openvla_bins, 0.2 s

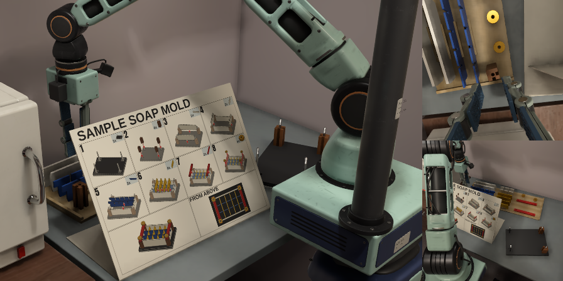R -289 19 1429, -2 90 43, 80 27 -53, 33. Base. Camera 796, 3 -90 -43

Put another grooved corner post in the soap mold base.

128 128 128 128 128 128 60 128 128 128
